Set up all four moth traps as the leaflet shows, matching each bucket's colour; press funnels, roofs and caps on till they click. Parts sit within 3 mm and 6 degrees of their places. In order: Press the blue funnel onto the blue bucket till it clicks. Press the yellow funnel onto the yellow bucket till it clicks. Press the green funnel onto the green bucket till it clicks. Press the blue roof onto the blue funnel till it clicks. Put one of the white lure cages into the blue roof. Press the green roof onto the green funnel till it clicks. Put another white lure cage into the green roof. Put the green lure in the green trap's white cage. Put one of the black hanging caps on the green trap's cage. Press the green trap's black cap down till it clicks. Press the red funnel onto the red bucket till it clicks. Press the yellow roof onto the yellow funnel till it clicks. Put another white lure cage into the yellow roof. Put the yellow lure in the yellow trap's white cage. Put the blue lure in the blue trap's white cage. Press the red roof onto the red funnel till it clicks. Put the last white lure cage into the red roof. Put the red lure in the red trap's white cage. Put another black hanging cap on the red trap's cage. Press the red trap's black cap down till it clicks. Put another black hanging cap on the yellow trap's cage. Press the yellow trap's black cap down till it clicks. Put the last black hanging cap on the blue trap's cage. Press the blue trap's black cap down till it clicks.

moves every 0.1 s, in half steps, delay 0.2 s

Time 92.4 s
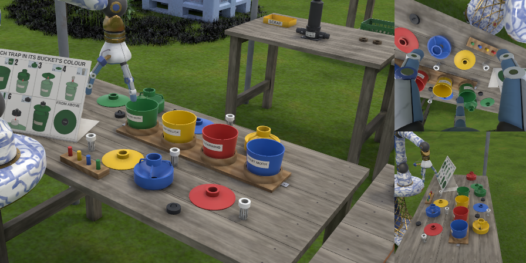C526 R444640606500600501431499572142t500418647i571541647m429541647e369560580

hold
R500494500
R500482500e500482500
R500464500e500464500
R500452500e500454500
R500444500e499454499
R500450500e500456500
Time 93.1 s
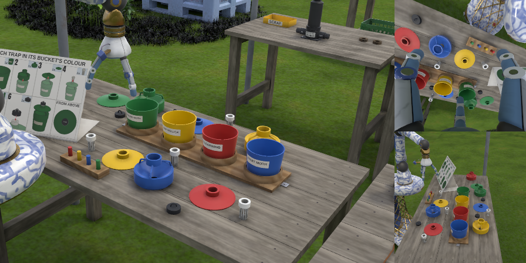C526 R444634606500600501431499572142t500418647i571541647m429541647e368557580

R500458500e500458500
R500462500e501458501
R500470500e501458501
Re503474500
R500498500
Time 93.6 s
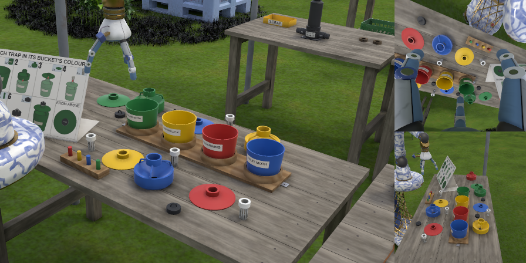C526 R444622606500600501431499572142t500418647i571541647m429541647e368545580

hold
hold
hold
R504508499500502500500t500503500i497498500m503499500
R510520499t500509500i493496500m507496500
R521540496500506500500t500512500i490494500m510494500
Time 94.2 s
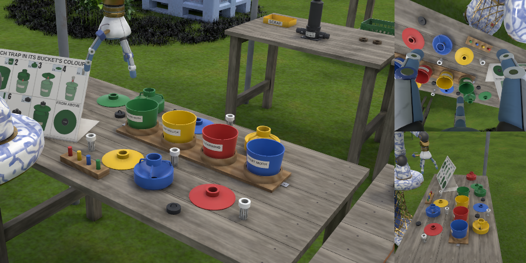C526 R444622606500600501431499572142t500418647i571541647m429541647e369542580

R530560493500510500500t500510500i491495500m509494500
R540582492500512500500t500508500i491495500m509495500
R544594490499512499500t500506500i491495500m509495500
R547600491499514499500t500505500i491495500m509495500
R550600491500516497500t500505500i491495500m509495500
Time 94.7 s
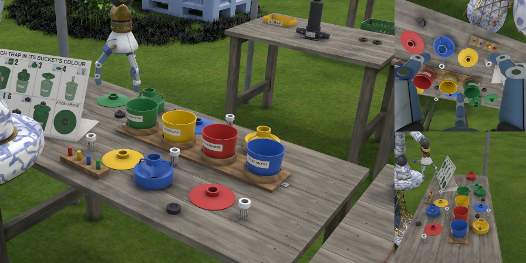C526 R450634605499600501436499576120t500432647i559534647m441534647e377544583

R550600491500516497500t500507500i491495500m509495500
R548602489500514497500t500508500i491494500m509494500
R550602491500514497500t500508500i490494500m510494500
R547600491500514497500t500508500i490494500m510494500e573554520
R540588492500512497500t500508500i496498500m504498500e561550519
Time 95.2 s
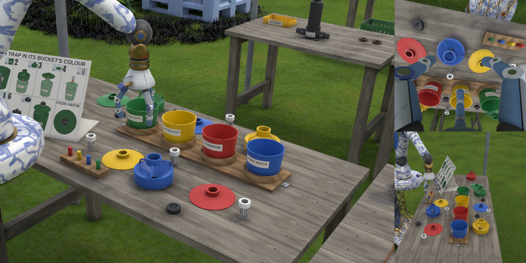C526 R463661602499600500446500584092t500442647i545526647m455526647e397553588

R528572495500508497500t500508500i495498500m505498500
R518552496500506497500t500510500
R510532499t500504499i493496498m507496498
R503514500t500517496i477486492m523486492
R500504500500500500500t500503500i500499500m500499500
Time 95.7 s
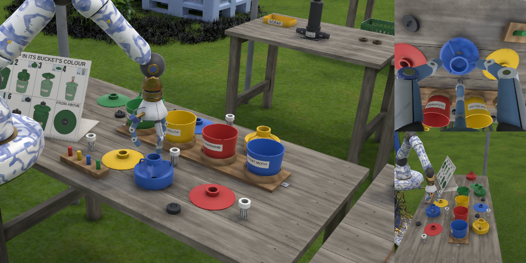C526 R472682600500600500455500589070t500455647i536521647m464521647e412565592

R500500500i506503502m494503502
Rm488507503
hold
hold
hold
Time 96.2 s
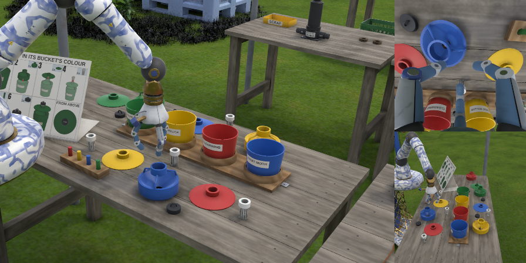C526 R472684601500600500455500589060t500461647i533519647m467519647e414566592

hold
R501500493
R506502483
R512504469
R515504458
R516506451
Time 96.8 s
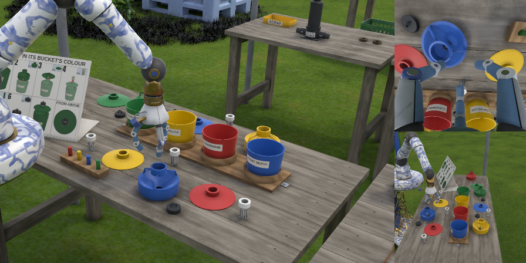C526 R473685599500600500455500589064t500460647i535520647m465520646e414566591

R515506452
R513504462
R507502476
hold
hold
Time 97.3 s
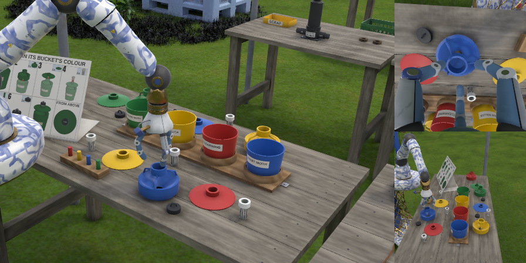C526 R477686588500600500455500589064t500460647i535520647m465520646e417568585

R500500500
hold
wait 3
R501514499500498500500
R503530500500494500500t500503500i497499500m502499500
R503534500500492500500t500509500i492496500m507496500
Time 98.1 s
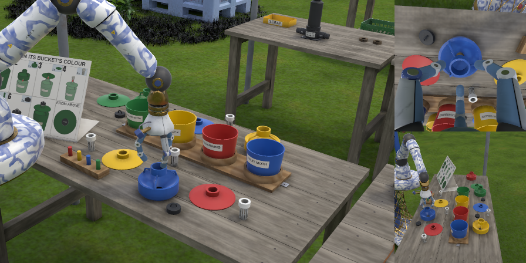C526 R477686586500600500455500589064t500460647i535520647m465520646e417568585

R500530500500492500500t500503499i498499499m502499500
R500520500t500511497i486492495m514492496
R499514501t500503500i498498500m501499500
Rt500503501i497498501m503498501
Rt500508498i489494497m511494497
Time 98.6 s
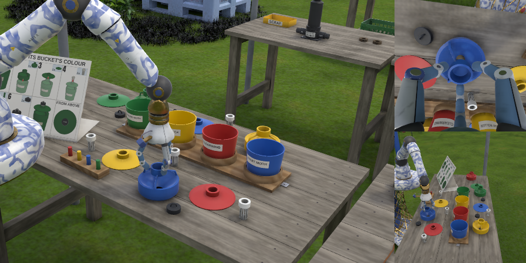C526 R477694586500600500450500587051t500467646i528517646m471517646e421572584

Rt500523490i471484484m530483485
R500498500t500535480i459477469m542476469
R504490501500502500500
R510478502500504500500
R521458504500508500500i460476470m542477469
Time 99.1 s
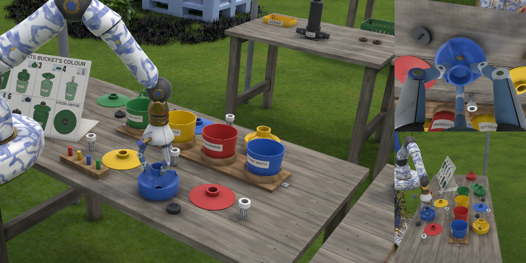C526 R477694587500600500450500587042t500471645i525514645m474515646e421572584

R534442509500512500500i460476469m542476468
R551428515500520500500
R568422518500526500500
R575418519500528500500
R573420520500528500500
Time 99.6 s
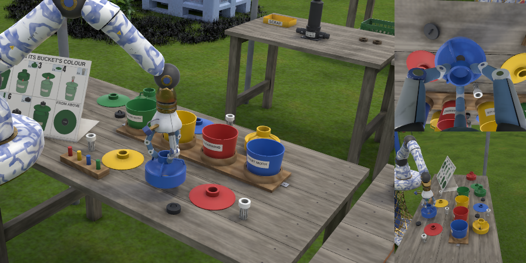C526 R484682588500600500459500591042t500472645i524515645m474515646e420571585

R565430518500524500500
R555442513500520500500
R538460510501514499500
R523476506500508497500
R510488502
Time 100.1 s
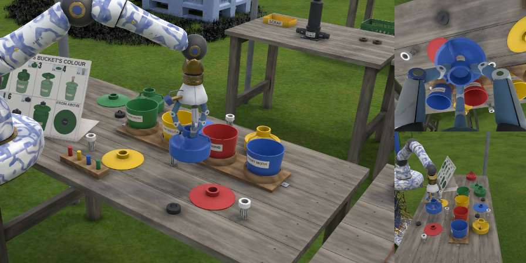C526 R502663593499600500481500598042t500472645i524515645m474515646e425578588

R504496501500502500500
hold
hold
hold
B503498499
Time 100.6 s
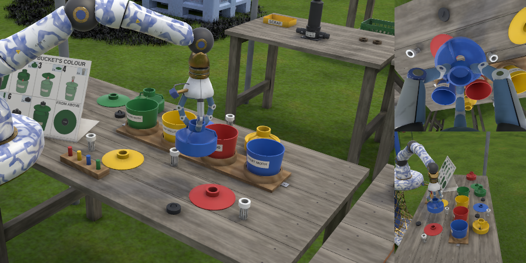C526 R505660594500600500485500599042t500472645i524515645m474515646e426580588

Rm542477467 B508495499
B515491498
B521488497
B527485495
B532482494
B536479494
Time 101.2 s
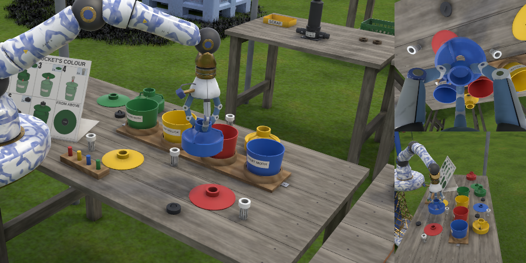C526 R511660595500600500485500599041t500472645i524515645m474515645e432580589

B539477494
B541476493
B543475493
B543474493
B544474493
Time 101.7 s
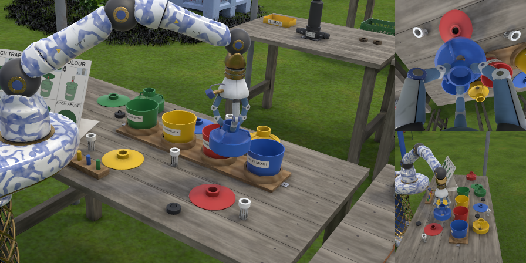C526 R533660596500600500488500599041t500472645i524515645m474515645e454580592

B543474493
R500500500 B541476493
B538478494
B534480494
B529483495
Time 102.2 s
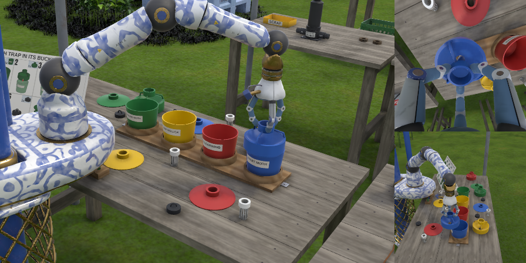C526 R560660597500600500490500600041t500472645i524515645m474515645e480580596

B524486496
B520489497
B513492498
B507496499
hold
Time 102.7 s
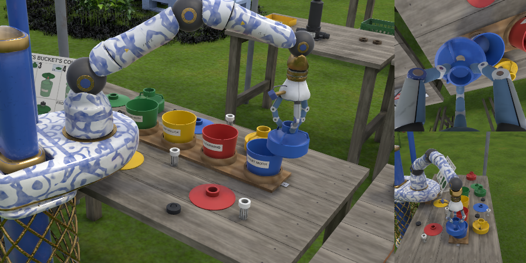C526 R577660598500600500492500600041t500472645i524515645m474515645e497580597

hold
hold
hold
R501500496
R503498489
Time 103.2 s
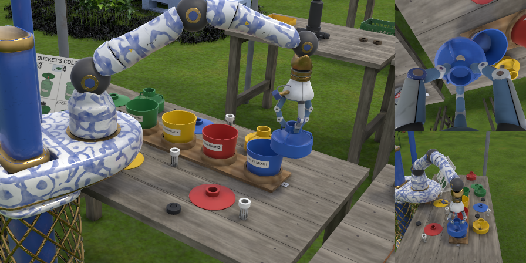C526 R579660598500600500492500600041t500472645i524515645m474515645e499580598

R504498487500502500500
R504500487
hold
Rt500531483m542477467
R500498500
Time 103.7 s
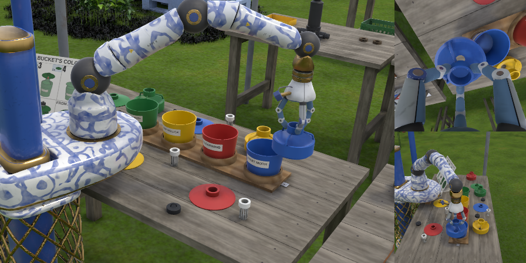C526 R580660595500600500493500600041t500472645i524515645m474515645e500580596

hold
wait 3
R493500507
R483500517
R466502534
R453502549
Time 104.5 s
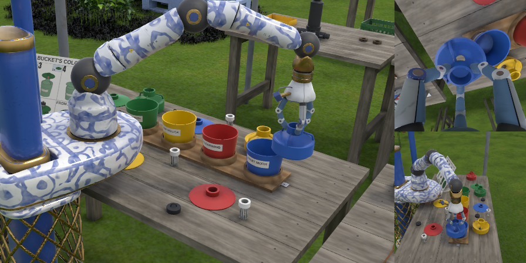C526 R579660596500600500493500600041t500472645i525515645m475515645e500580596

R440506562
R437510564
R447518552
R464522535
R484522518
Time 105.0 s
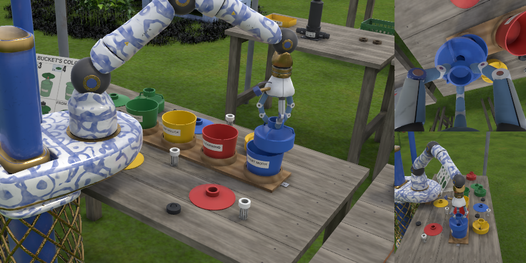C526 R565662610500600500493500600041t500472645i525515645m475515645e491570603

R496518507
R500516500
R499514499
R500514500
R500516500
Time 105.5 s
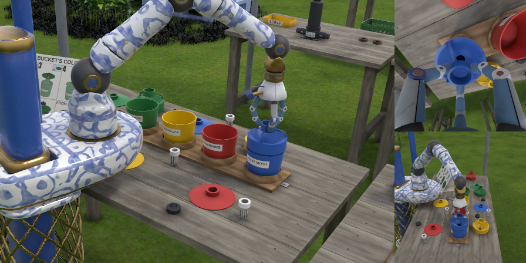C526 R562668613500600500493500600041t500472645i525515645m475515645e489569605

R500520500
R500526500
R501530501t500533482i460477470m540476470
R501532501
hold
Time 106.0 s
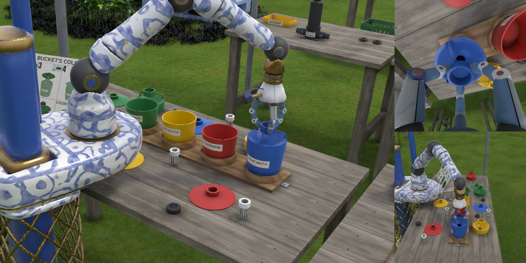C526 R562669613500600500493500600041t500472644i525514644m475515644e490569605

hold
R500522500t500518493i477487489m523487489
R500512500t500499500i499500501m501500501
R501506501i500500501m500500501
R501502501t500499500i501500500m499500500
R500500500t500499500i501500500m499500500
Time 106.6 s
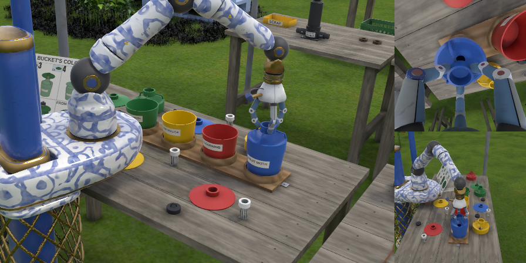C526 R562669613500600500493500600044t500470645i526515645m473515645e490569605

R500500500t500498500i501501500m499501500
Rt500493500i506504500m494504500
R500498500t500491501i508505501m493505501
R500490500t500494501i506504501m494503501
R500478500
R500458503t500500501
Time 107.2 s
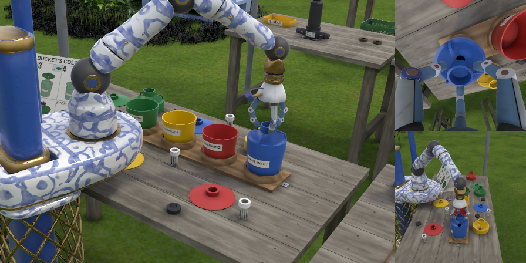C526 R562669613500600500493500600060t500461645i533519646m467519646e490569605

R501444507t500500501
R503444523500498500500
R504456544500496500500
R508476571500494500500
R509496592500492500500
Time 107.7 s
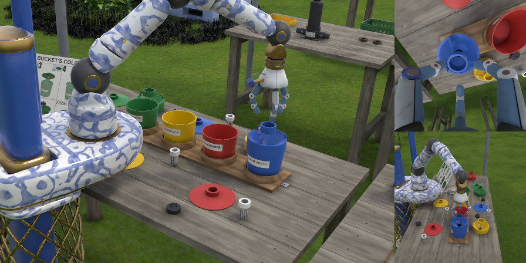C526 R562657616500600500492500600063t500460647i534520646m466520646e487566605

R509522598500492500500
R509544595500492500500
R509562586500492500500
R509572581501492499500
R508576576501494499500
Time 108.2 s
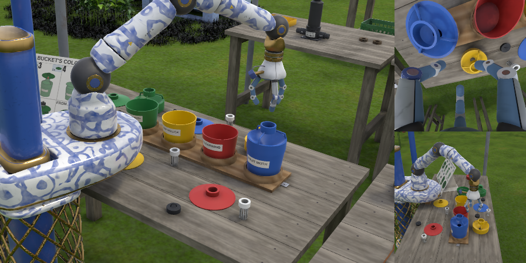C526 R564661640500600499485501599063t500460647i534520646m466520646e490572615

R506578572501494499500
R505572557
R504564538501496499500
R501546521
R500528508
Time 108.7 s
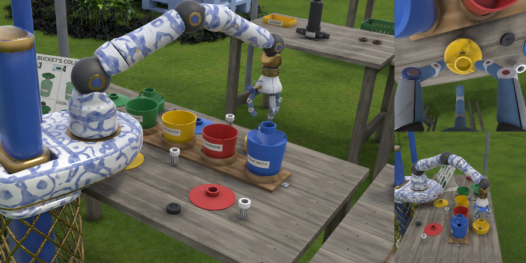C526 R566681657499600499480500598063t500460647i534520646m465520646e496588625

R500512503
hold
R500500500
hold
hold
hold
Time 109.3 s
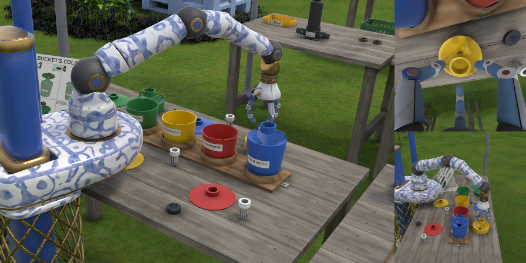C526 R566686659500600500479500598063t500460647i534520646m465520646e498593627

R499514499
R499530496t500503500i498499500m502499500
R499536496t500509500i493496500m507496500e503516509
R499532499t500503500i499499500m501499500
R499522501t500511497i487492496m514492496
R500512500t500502500i499499500m502499500
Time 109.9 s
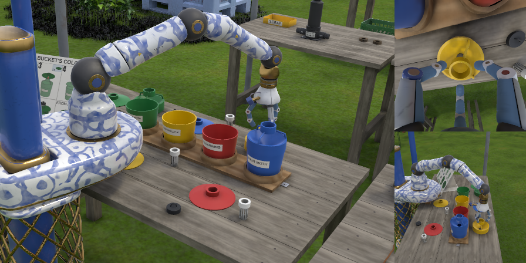C526 R566691659500600500479500598058t500464647i532519646m467519647e498595628

Rt500504501i497499501m503498501
Rt500507498i491496498m509495497
R500502500t500522490i473484486m528484485
R500500500t500533481i460477471m541477470
R499490499i461477471
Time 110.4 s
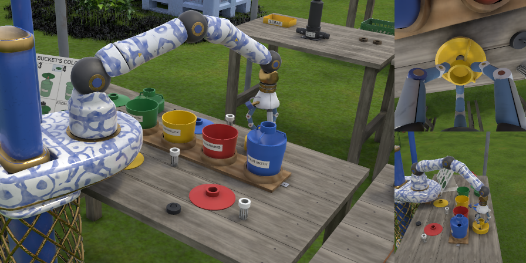C526 R566694659500600500479500598045t500470647i527516646m473515646e499597628

R497476500t500533481i460477470m540476469
R492454500i459476469m540476469
R487432498
R476412496
R466400494
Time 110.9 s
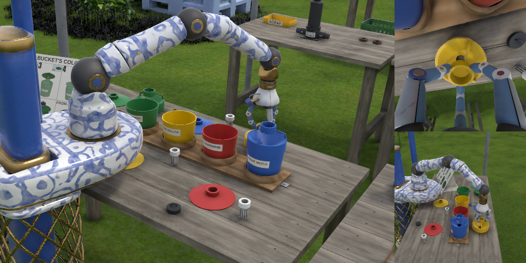C526 R565690659500600500479500598041t500473645i525515645m475515645e497593628

R458398494499498501500
R449410491
R432436491500498503500
R412462488501498501500
R400482486500496500500
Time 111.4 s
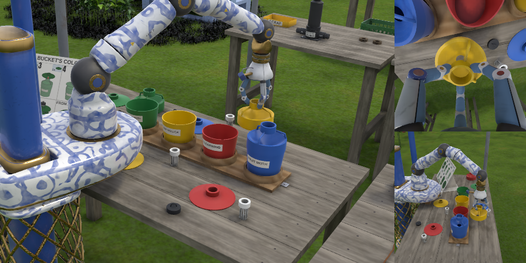C526 R556666657500600500478500598041t500473645i525515645m475515645e487574624

R390492485499496501500
R387496485500496503500
R390496485500496503500
R403496486
R419498489499498501500
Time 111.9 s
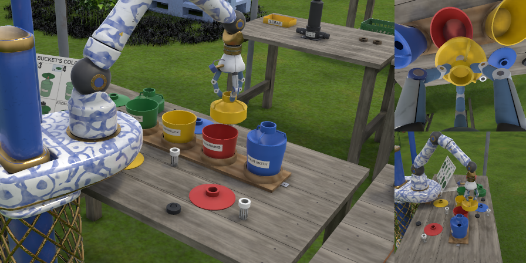C526 R530660654501600501476500597041t500473645i525515645m475515645e469556618

R443500494
R465498495
R486498497
R496500499
Ri459477470
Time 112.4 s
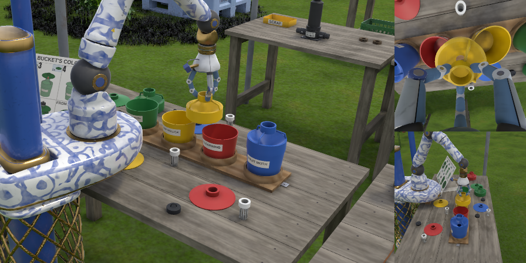C526 R511660651501600500474500597041t500473645i525515645m475515645e457549613

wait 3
Rm541475468
hold
hold
R491500506
R480500511
R462502524
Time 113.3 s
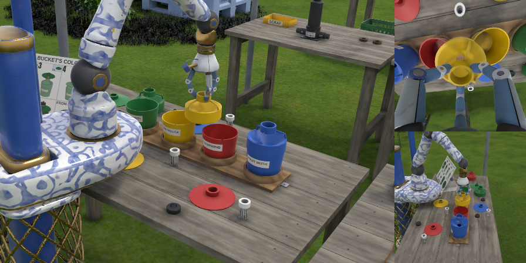C526 R511660651500600500474500597041t500473645i525515645m475515645e457549613

R445504535
R430506543
R426510545
R440518536
R460524525501498501500
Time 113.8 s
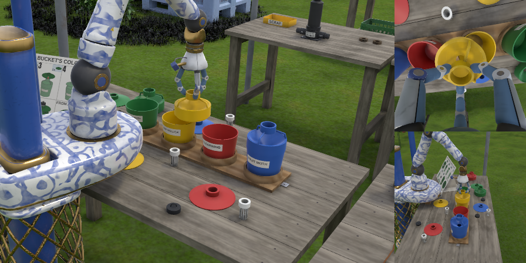C526 R500661658500600500474500597041t500473645i525515645m475515645e453548614

R480522511
R494518503
R500514500
R500514500
R500516500
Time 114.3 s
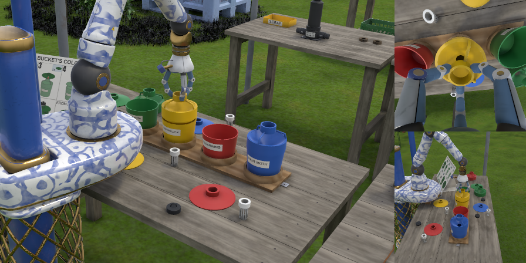C526 R490666663500600500473500596041t500473645i525515645m475515645e451548617

R500516500
R500520500
R500526500
R500528500i460476470m541476470
R500530500
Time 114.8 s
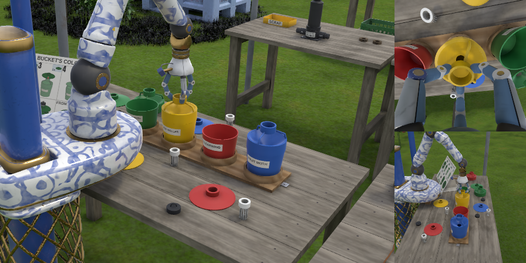C526 R490669663500600501473499596041t500473644i525515645m475515645e453549619

R500530500
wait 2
R500520500t500517493i477486489m523487489
R500510500t500501500i499500501m501500501
R500506500t500499500i500500501m500500501
R499502499t500499500i500501500m499500500
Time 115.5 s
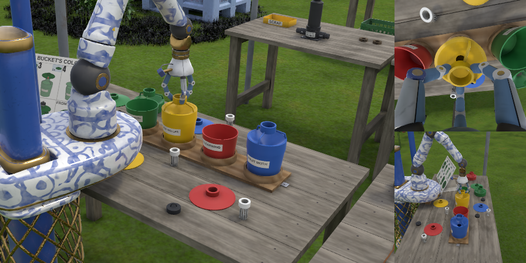C526 R490669663500600501473499596042t500472644i525515644m475515644e453549619

R499500499t500499500i501500500m499500500
Rt500498500i501501500m499501500
R501500499t500493501i506503500m495504500
R501498499t500491502i507503501m493505501
R500490500t500493502m494504501
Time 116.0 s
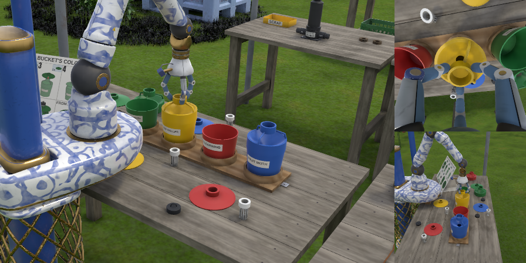C526 R490669663500600500473500596048t500469644i527517645m472516645e452549618

R499476501m497502501
R497458506
R496446513500502500500t500499500
R487452535500504500500
R477468559500504500500
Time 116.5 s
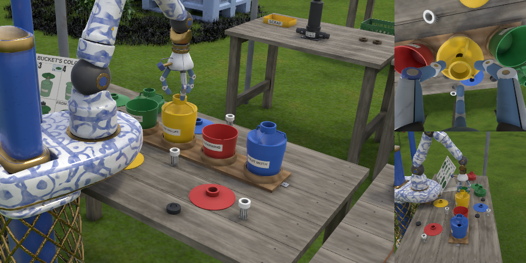C526 R490662664500600500473500596063t500461646i534519646m465520647e450548616

R467486583500504500500
R462500599500506500500e497520557
R458516603500508500500
R458528603500506500500
R459538601503506500500
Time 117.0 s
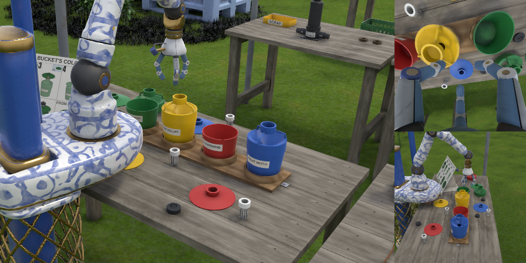C526 R482657683500600500478500598063t500460646i534519646m465520647e448549622

R460542599503506500500
R460544599503506500500
R461544597503506500500
R460546599501508499500
R461544597501508499500
